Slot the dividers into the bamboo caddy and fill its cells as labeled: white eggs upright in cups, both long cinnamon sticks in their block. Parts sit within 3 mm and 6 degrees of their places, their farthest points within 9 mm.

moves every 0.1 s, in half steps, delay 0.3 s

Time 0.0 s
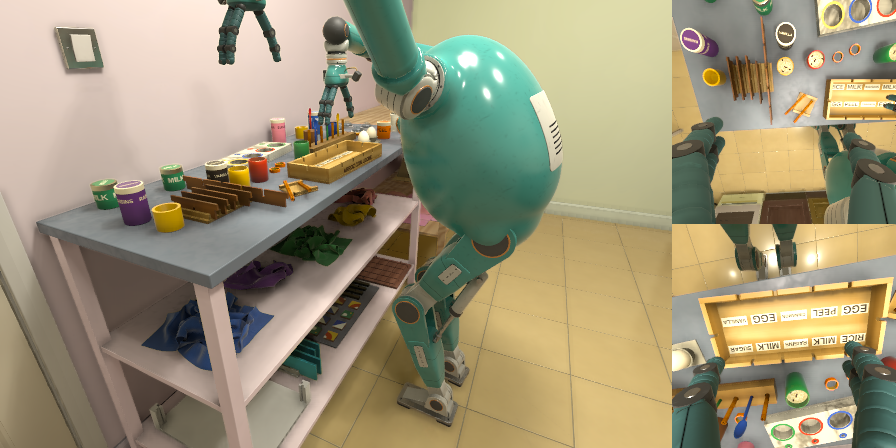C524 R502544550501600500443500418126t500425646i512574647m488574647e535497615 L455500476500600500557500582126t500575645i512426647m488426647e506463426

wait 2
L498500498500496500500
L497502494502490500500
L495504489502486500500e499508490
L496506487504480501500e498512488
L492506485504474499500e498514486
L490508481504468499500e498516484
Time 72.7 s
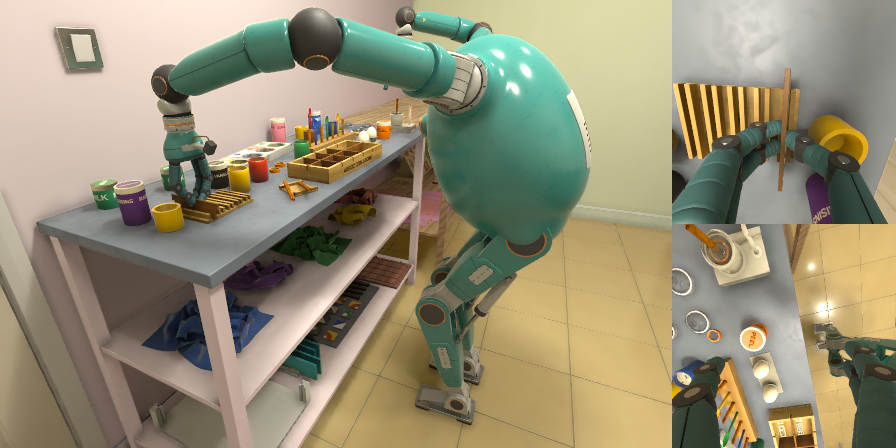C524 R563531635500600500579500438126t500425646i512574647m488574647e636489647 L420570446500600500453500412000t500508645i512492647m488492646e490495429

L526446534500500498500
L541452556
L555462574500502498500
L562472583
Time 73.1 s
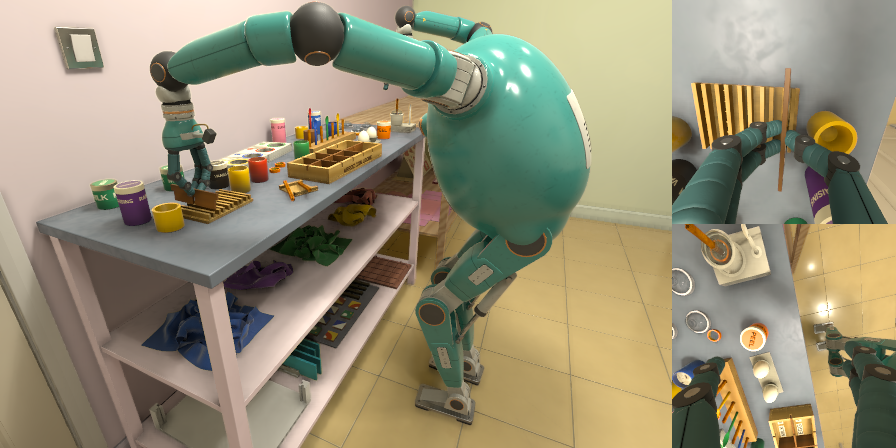C524 R563531635500600500579500438126t500425646i512574647m488574647e636489647 L421563448500600500453500412000t500508645i512492647m488492646e492492428

L564478585501500496500
L565484587501500496500
L565488587501502496500e500480512
L565490587e495480520
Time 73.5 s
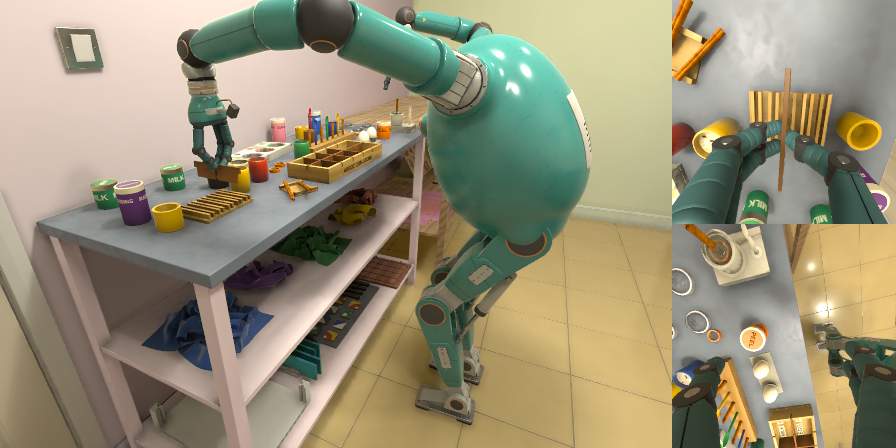C524 R563531635500600500579500438126t500425646i512574647m488574647e636489647 L432554462501600500452500412000t500508645i512492647m488492646e496488425

L565492587e493482523
L565496587501500496500e488482533
L565496587501502496500e487480537
L567496587501502496500e486478545
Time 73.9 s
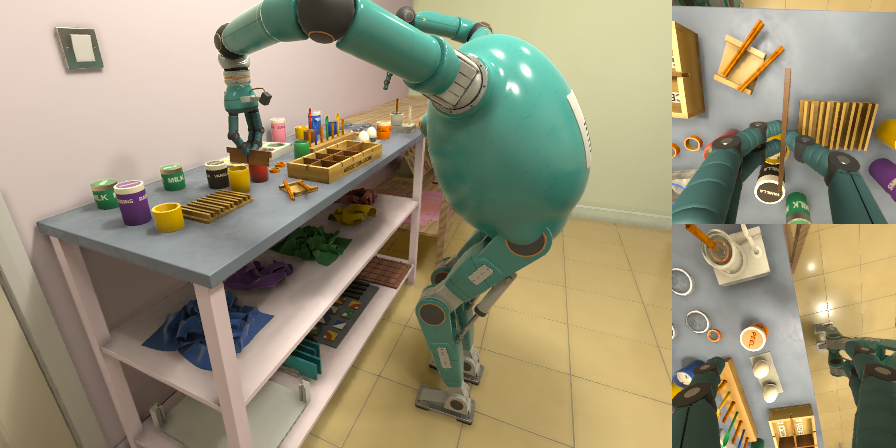C524 R563531635500600500579500438126t500425646i512574647m488574647e636489647 L447551482503600500451501413000t500508645i512492647m488492646e496484428

L565494587e485478551
L565494589502500496500e485478556
L565496587502502496500e486478561
L565496587e489478567
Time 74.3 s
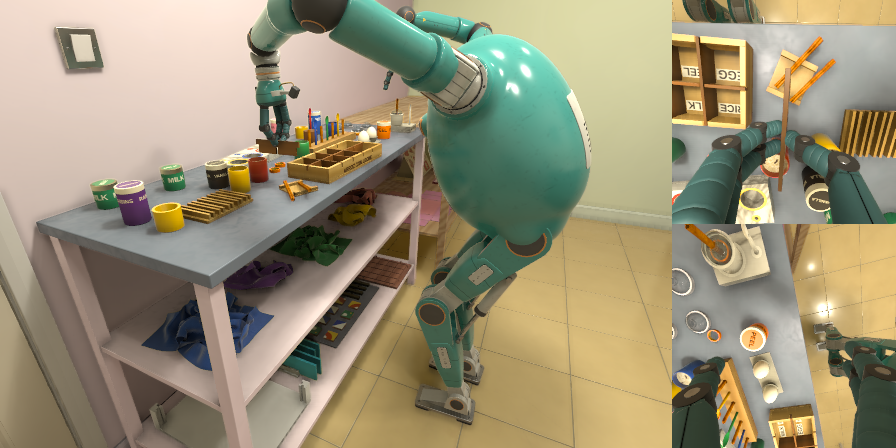C524 R563531635500600500579500438126t500425646i512574647m488574647e636490647 L462550501505600499450502413000t500508645i512492647m488492646e493479436

L565496587501502496500e491480573
L567496587e494480578
L565498587e498482580
L565500587500500498500e501486585
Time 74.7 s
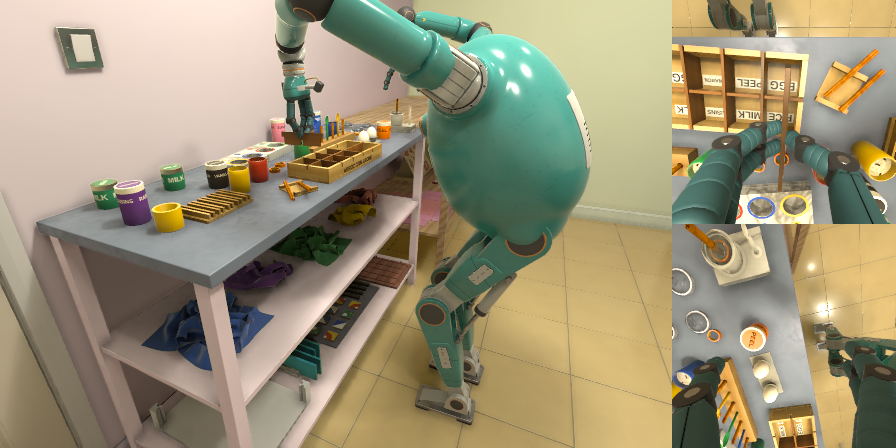C524 R563531635500600500579500438126t500425646i512574647m488574647e636489647 L476549520506600500450503414000t500508645i512492647m488492646e490474450

L565500589501502496500e505488587
L565504587
L566510585
L562518581502500498500
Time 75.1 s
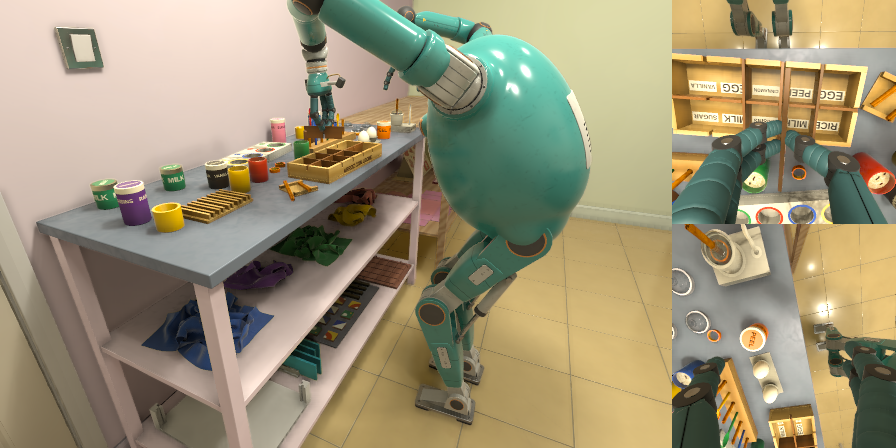C524 R563531635500600500579500438126t500425646i512574647m488574647e636490647 L491548540508600499449504414000t500508645i512492647m488492646e489470469

L553524571
L534530547500500498500
L517530522
L505520507
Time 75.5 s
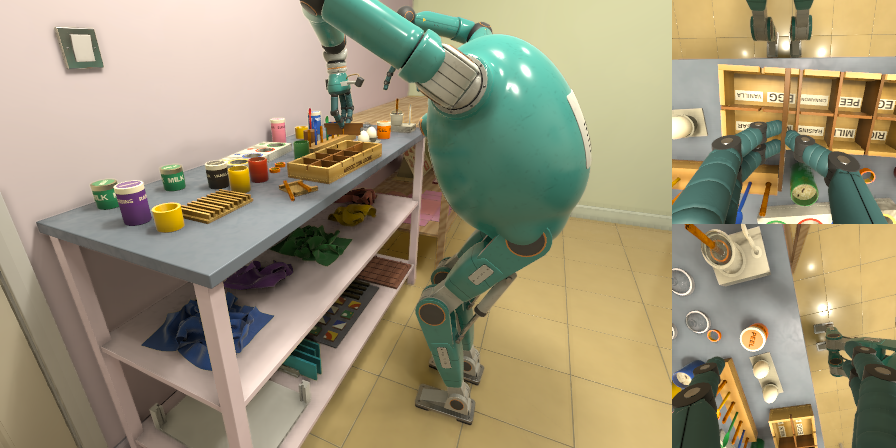C524 R563531635500600500579500438126t500425646i512574647m488574647e636489647 L504550556510600499448504414000t500508645i512492647m488492646e492470489

hold
hold
hold
hold
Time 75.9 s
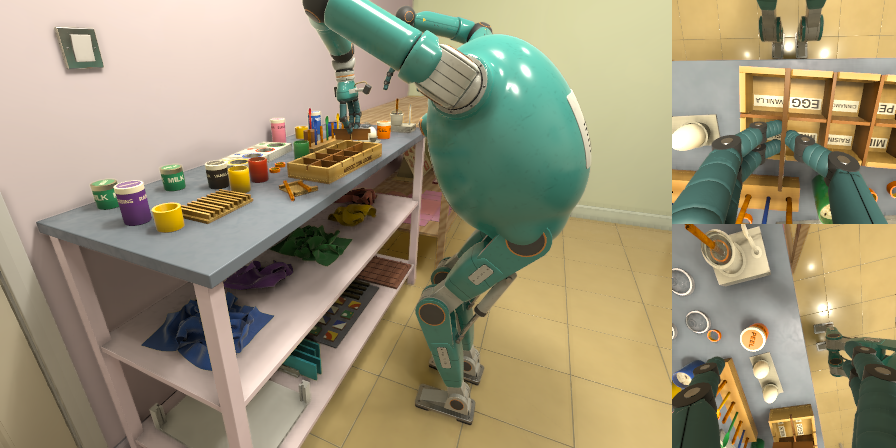C524 R563531635500600500579500438126t500425646i512574647m488574647e636489647 L511556565511599499449505414000t500508645i512492647m488492646e493472497

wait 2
L502502498499500496500
L502506496497500494500
L502510496497500494500
L506510497t500481490i500518491m500515493
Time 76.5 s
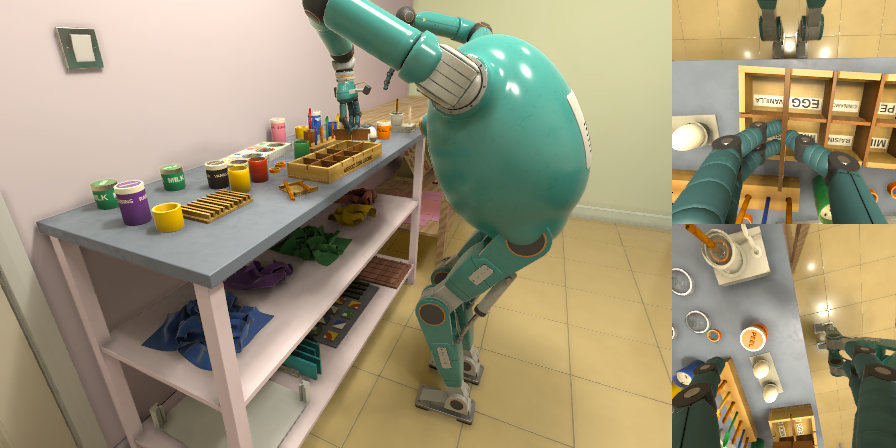C524 R563531635500600500579500438126t500425646i512574647m488574647e636489647 L511556565511599499449505414000t500508645i512492647m488492646e493472497

L504514497499498496500
L502520498497498494500
L500520502495500493500
L498518502495502493500
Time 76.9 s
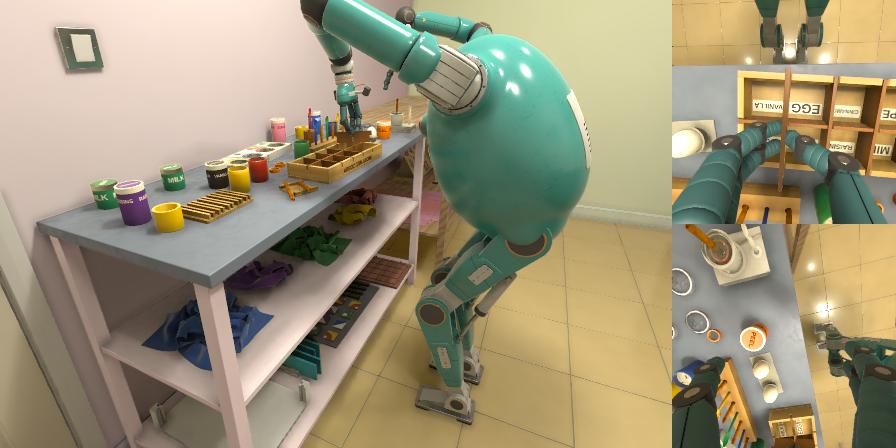C524 R563531635500600500579500438126t500425646i512574647m488574647e636489647 L512558565515599498449506414000t500508645i512492647m488492646e492474497

L498512502
L498508500498500498500
L498506502500500500500
L496506501503500504500
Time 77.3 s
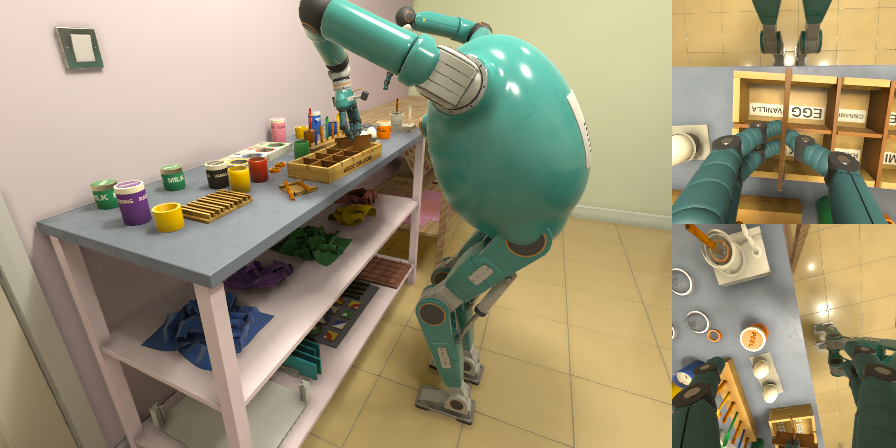C524 R563531635500600500579500438126t500425646i512574647m488574647e636489647 L512562565520598495449505414000t500508645i512492647m488492646e491478499

L498508500507500511500
L502508498508500513500
L504510497510500515500
L507512495510500515500
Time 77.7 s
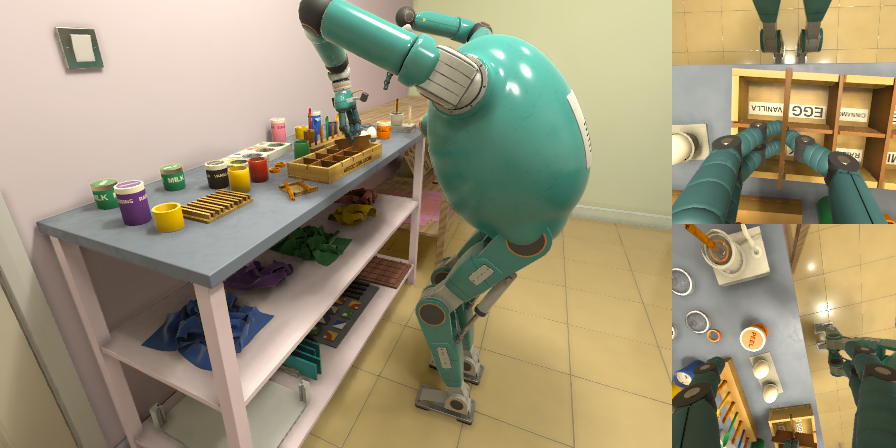C524 R563531635500600500579500438126t500425646i512574647m488574647e636489647 L512563565518598496449506414000t500508645i512492646m488492646e491479499

L505512495507500511500
L502510496505500507500
L502508496501498504500
hold
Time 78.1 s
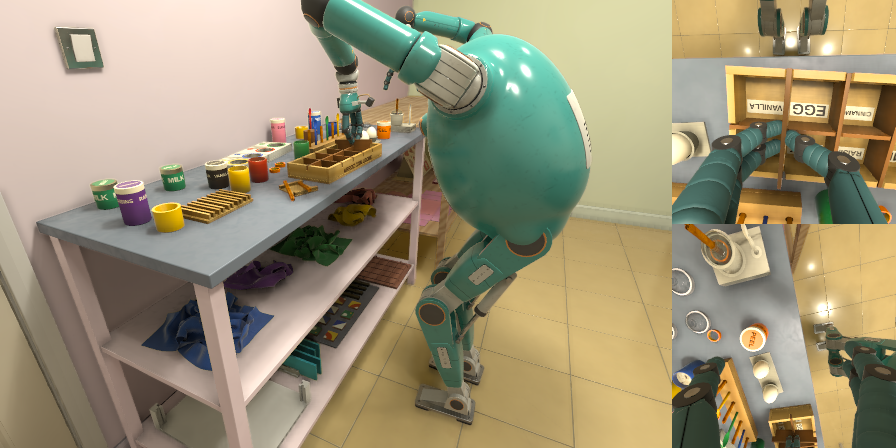C524 R563531635500600500579500438126t500425646i512574647m488574647e636489647 L513565564508600502448506415000t500508645i512492646m488491646e492474498

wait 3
L500502500
L502498500
L502488500
L500480500502500500500
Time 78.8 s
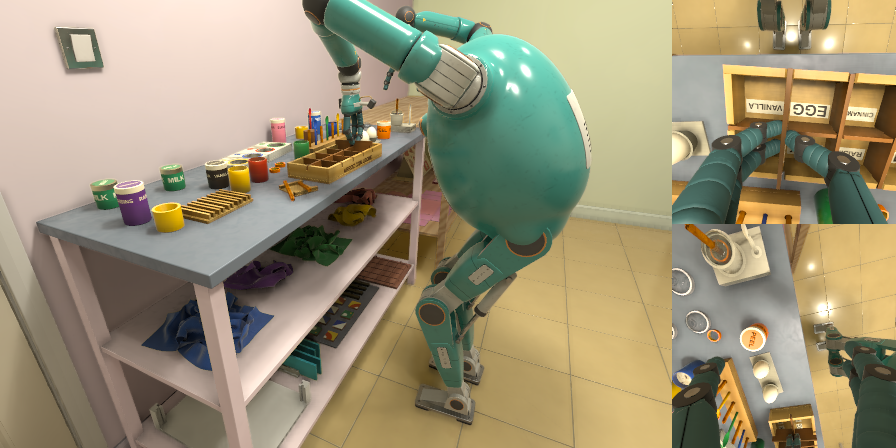C524 R563531635500600500579500438126t500425646i512574647m488574647e636489647 L513565564505600504449506414000t500508645i512492646m488491646e493473498

L500472500
L500468500
L500470502
L500474500
